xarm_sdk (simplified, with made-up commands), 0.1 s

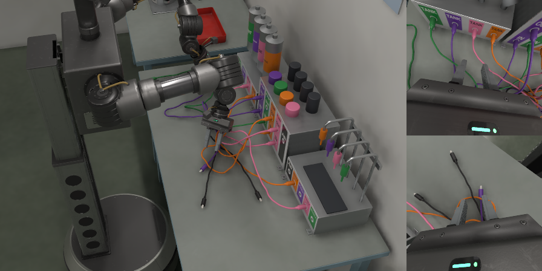R 421 -156 112, -32 -40 -86, -78 63 0, 34. L 536 221 159, 57 0 -83, 0 -100 0, 34. Base. Camera 108 -1380 1420, 16 69 -70, 97 -23 -1
right.set_servo_cartesian([420.7, -156.1, 111.8, -180.0, -30.7, -129.0])
right.set_gripper_position(265)
left.set_servo_cartesian([535.6, 221.0, 159.2, 179.8, -34.4, 0.2])
left.set_gripper_position(265)
base.move(0.0, 0.0, 0.0)

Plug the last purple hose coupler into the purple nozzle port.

right.set_servo_cartesian([411.7, -146.3, 83.7, -180.3, -30.3, -138.8])
left.set_servo_cartesian([535.8, 220.7, 159.2, 179.8, -34.4, 0.2])
base.move(-0.1, 0.0, 0.0)
